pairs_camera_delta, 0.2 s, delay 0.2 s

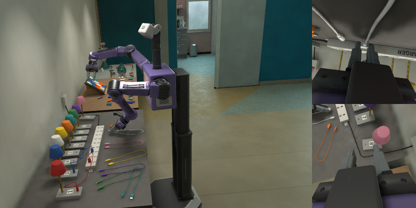R -546 -210 2300, -4 95 -32, -100 -2 5, 40. L -332 201 2042, -73 62 29, -7 36 -93, 16. Base. Camera 1757, -4 -93 -36

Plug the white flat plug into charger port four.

R: position x=+0 y=+0 z=+0 | L: position x=-2 y=-97 z=-36 rotation rx=+4.7 ry=-0.3 rz=-6.7 grip=-15 | base forward=+0 left=+0 turn_left=+0.0
